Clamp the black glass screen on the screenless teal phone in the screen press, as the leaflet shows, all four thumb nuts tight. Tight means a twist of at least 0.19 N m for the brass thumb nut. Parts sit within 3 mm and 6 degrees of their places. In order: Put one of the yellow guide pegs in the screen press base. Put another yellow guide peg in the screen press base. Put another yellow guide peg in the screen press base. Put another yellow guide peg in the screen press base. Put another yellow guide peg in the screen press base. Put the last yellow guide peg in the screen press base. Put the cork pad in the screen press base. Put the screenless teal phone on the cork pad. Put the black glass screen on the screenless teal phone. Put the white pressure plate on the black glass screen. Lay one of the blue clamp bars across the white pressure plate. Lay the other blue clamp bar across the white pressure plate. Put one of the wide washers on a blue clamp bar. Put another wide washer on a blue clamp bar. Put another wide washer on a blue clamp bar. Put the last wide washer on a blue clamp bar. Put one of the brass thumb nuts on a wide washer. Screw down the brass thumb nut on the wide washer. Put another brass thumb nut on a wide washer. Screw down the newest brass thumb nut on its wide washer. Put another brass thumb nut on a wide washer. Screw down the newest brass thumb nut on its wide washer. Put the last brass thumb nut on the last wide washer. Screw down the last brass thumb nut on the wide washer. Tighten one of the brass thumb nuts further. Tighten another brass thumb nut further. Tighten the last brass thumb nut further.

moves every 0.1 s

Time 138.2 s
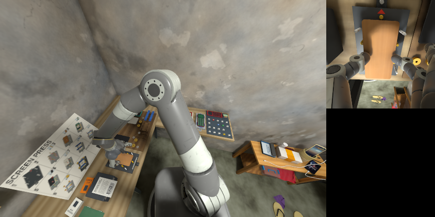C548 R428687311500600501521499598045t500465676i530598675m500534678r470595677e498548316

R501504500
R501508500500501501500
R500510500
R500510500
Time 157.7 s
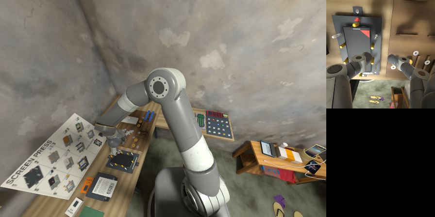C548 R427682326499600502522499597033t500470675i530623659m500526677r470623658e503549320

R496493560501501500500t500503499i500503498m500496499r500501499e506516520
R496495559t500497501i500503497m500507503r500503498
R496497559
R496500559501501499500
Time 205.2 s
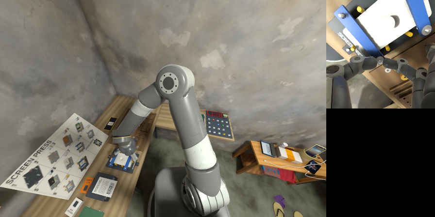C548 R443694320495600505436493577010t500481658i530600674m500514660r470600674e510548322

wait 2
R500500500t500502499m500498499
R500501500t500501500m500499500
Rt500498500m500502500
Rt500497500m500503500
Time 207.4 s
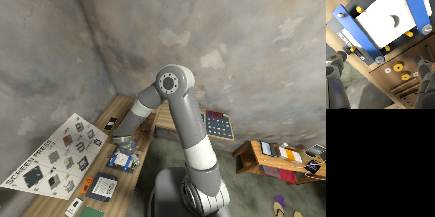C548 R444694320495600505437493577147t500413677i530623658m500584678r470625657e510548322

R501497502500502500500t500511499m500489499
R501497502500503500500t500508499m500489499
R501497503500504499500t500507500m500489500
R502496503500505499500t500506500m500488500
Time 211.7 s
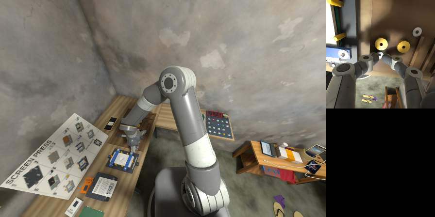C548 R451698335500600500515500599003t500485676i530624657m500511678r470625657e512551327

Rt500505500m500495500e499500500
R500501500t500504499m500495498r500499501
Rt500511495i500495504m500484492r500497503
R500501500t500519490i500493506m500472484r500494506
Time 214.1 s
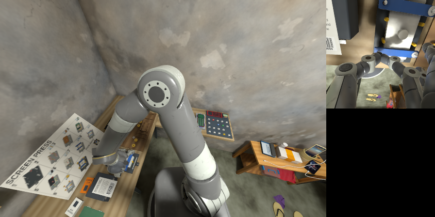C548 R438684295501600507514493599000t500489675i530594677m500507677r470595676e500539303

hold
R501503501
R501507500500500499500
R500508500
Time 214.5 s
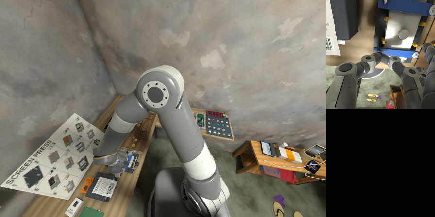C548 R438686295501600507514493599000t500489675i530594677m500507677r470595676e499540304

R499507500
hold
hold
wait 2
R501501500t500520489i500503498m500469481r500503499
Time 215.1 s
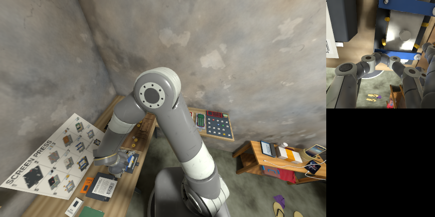C548 R438688295501600507514493599000t500490675i530594677m500507677r470595676e497541304

Rt500509495i500515492m500484491r500514493
R500501500t500496500i500517490m500503499r500521487
Rt500491501i500523486m500510501r500524484
Ri500519487r500516489
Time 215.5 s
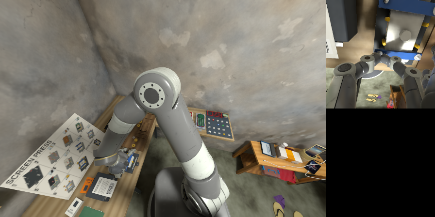C548 R438688295501600507514493599000t500487675i530612667m500510677r470614665e497541304

Ri500513490r500510492
Rr500504496
Rm500501500
R500499500t500501500m500499500
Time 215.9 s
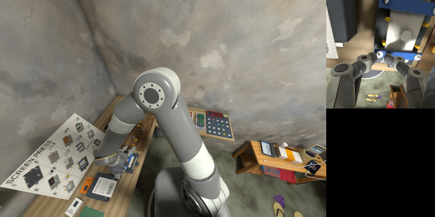C548 R438688295501600507514493599013t500481676i530622660m500517678r470624658e497541304

R500492500t500505498i500502498m500493497r500499501
R500485502t500503500i500503497m500497500r500501500
R501481509500498500500t500506498i500502498m500492497r500498502
R501482519499496500500t500500501i500504496m500501502r500501499e519495506
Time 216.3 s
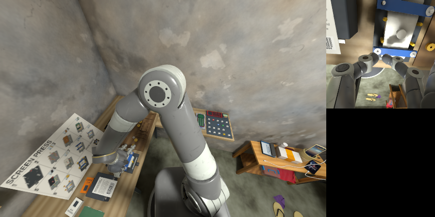C548 R438682297501600507513493599005t500484675i530620661m500512677r470624657e501539303

R500485534498493500500i500505496m500502501e521500515
R501490547498491500500e520504521
R501495554498490500500e517509525
R501499556498489500500e514513527
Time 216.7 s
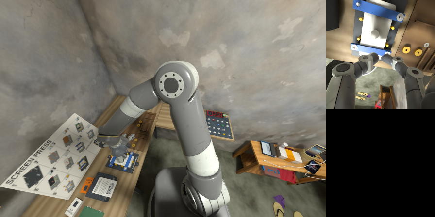C548 R438677316500600504500496600007t500484676i530624657m500514678r470625657e510540312

R501503556498489500500e512516528
R501506555499489500500e509519529
R500510554499489500500
R500514551499490500500
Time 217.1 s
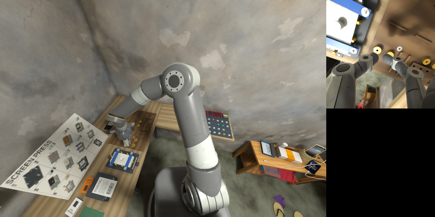C548 R438679337500600501485498599007t500484676i530625657m500514678r470625656e514549325

R501519542499492500500
R501522531500494500500
R500520518
R499515507501499501500
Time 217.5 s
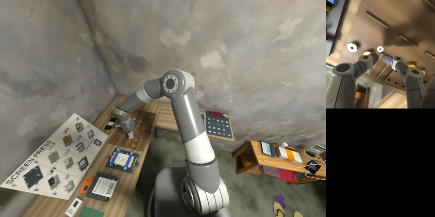C548 R438689355500600499474501596007t500484676i530625657m500514678r470625656e513559334

R500507501
R501502500
hold
hold
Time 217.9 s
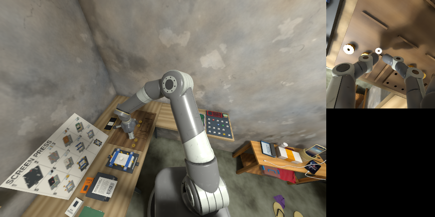C548 R438691355499600500473500596007t500484676i530625657m500514678r470625656e512560335

R501507499
R502514498
R501516499
R500513500t500505500m500496500e497510506
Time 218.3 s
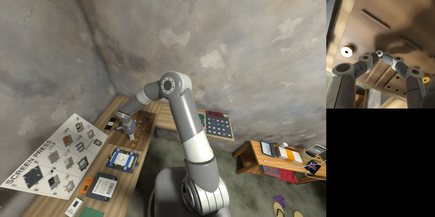C548 R439695355499600500473500596007t500484676i530625657m500514678r470625656e511562336

R500508500t500506500m500495500
R500503500500500500500m500495500
Rt500505500m500495500
Rt500506497i500498502m500491496r500498502
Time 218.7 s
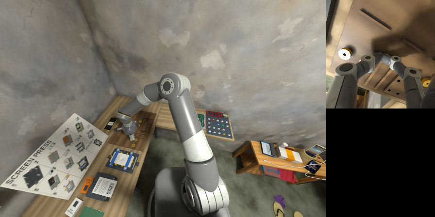C548 R439698355500600500473500596000t500488676i530625657m500510678r470625656e511563337

Rt500515493i500495504m500479489r500494505
R500502500t500517492i500493506m500475487r500493506
Rt500523488i500493506m500466480r500492506
Rt500524487i500492506m500464478r500492506
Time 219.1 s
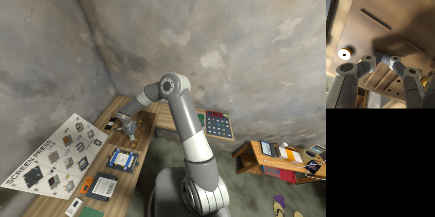C548 R438698355500600500473500596000t500490676i530620661m500508678r470619661e511564337

Ri500492506r500492506
Ri500492506r500492505
R500500500i500492505r500492505
R501495500i500493504r500492505
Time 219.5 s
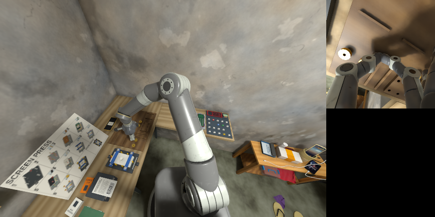C548 R439698355500600500473500596000t500490676i530610669m500508678r470608669e511563337

R500487499i500497502r500492505
R498473496i500495503r500492505
R495463490i500495503r500491504
R488463476501500500500i500497501
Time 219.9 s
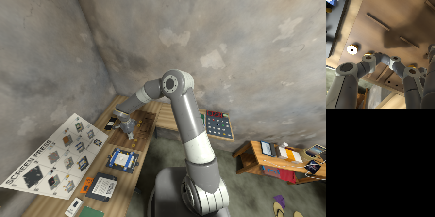C548 R438687353499600500473500596000t500490676i530603673m500508678r470599674e513557332

R482468463i500499501r500496502e494479479
R478476454501500500500i500498501e489483480
R476483451502500500500e484487480
R475490450i500500499
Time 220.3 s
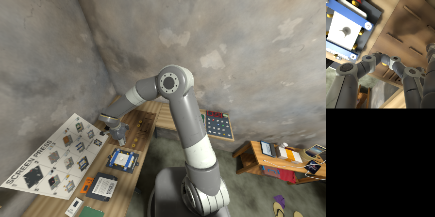C548 R428676334499600503473497596000t500490676i530600675m500508678r470595676e509549323

R474496449501499500500i500500499r500499500
R475502449502499500500i500498500
R476507450502500501500i500495502
R479513457
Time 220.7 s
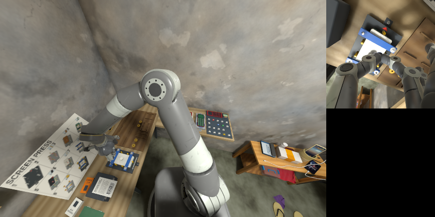C548 R418677311499600506473494596000t500490676i530598675m500508678r470594676e497548314

R484517467
R490517480e483511498
R496514491500500501500e490509501
R499507497e496504501
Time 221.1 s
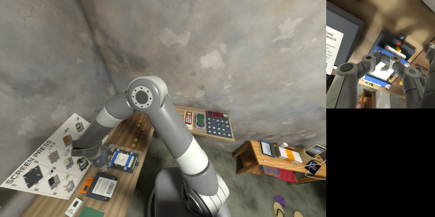C548 R413684301498600506473494596000t500490676i530596676m500508678r470594676e489552312

R500502499e499501501
Re500500501
hold
hold
R500503500501500499500
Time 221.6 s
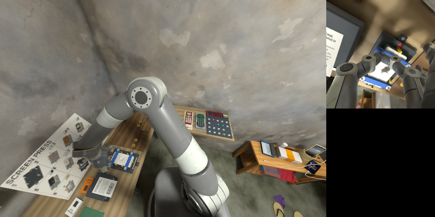C548 R413685301498600506473494596000t500490676i530596676m500508678r470594676e488552313

R500507500501500498500
R500508500
R500507501
hold
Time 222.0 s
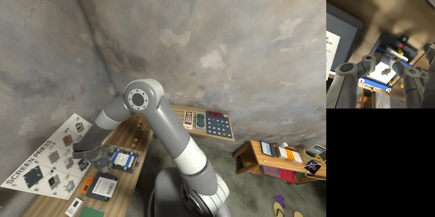C548 R413688301500600507473493596000t500490676i530596676m500508678r470594676e486554312

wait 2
R500501500m500465479r500501500
R500502500t500517491i500507497m500474485r500508496
Rt500502497i500519489m500493495r500517491
Rt500492500i500519489m500507500r500522487
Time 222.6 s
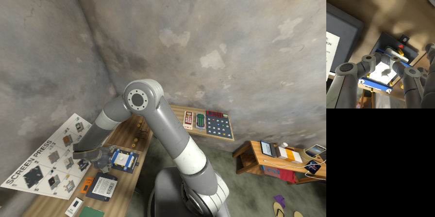C548 R412688301500600507473493596000t500490675i530603672m500508678r470601673e486554313

Rt500491500i500516489m500509500r500520487
Rt500492501i500514489r500515488
hold
hold
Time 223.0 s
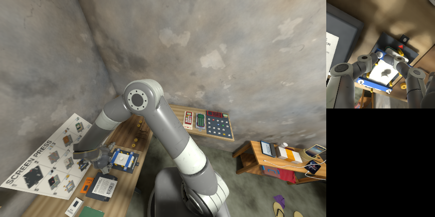C548 R413688301500600507473493596011t500482676i530621660m500516677r470621660e486554313

R500493500
R500484500
R501476500
R501473500
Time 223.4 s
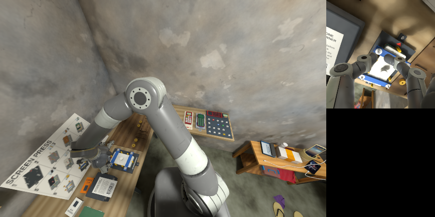C548 R413682301499600507473493596013t500481676i530624657m500517678r470624657e489551311

R500477500
R499484500
R500492500
Re501501502
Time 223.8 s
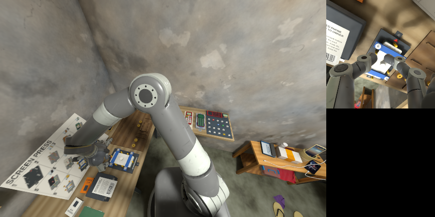C548 R413674301499600507473493596013t500481676i530624657m500517678r470624657e492547309

hold
hold
Rm500500501
Rt500490504i500496504m500510504r500496504
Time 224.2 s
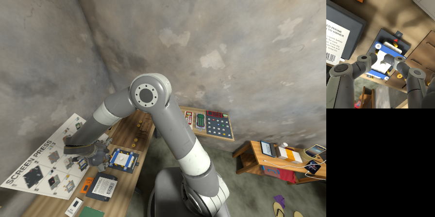C548 R413674301500600507473493596013t500481676i530624657m500517678r470624657e492548310

Rt500470508i500485512m500534507r500485512
Rt500442504i500474517m500545505r500475517
Rt500437497i500472517m500557498r500472517
Rt500452493i500479510m500538495r500479511
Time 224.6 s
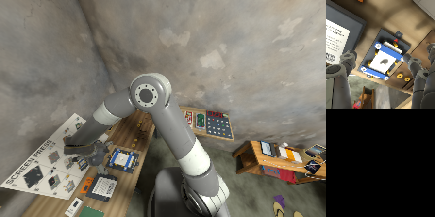C548 R413674301500600507473493596122t500425682i530598675m500571684r470599675e492548310

Rt500474493i500489505m500528493
Rt500488496
Rm500508498
Rt500501498i500495500m500497499r500495500
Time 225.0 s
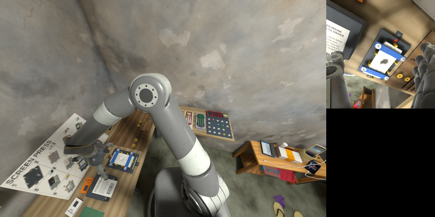C548 R413674301500600507473493596152t500408676i530591678m500590678r470591678e492548310

R502500501500498500500t500511499i500487500m500488500r500487500
R503500503500496500500i500488500r500488500
R504500505500495500500t500510500i500489500m500489500r500489500
R505501506500493500500t500508500i500489500m500489500r500489500
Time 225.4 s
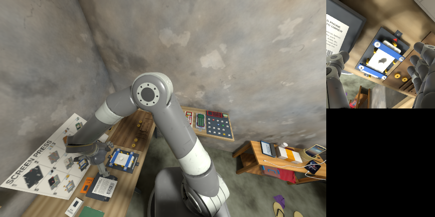C548 R414674302499600507468493594134t500419676i530577678m500577678r470577678e493548311

R507501507500490500500t500507500i500488500m500489500r500488500
R508501509500487500500t500506500i500489500m500489500r500489500
R509501511500485500500t500507500i500488500m500489500r500488500
R511502512500483500500t500508500i500488500m500489500r500488500
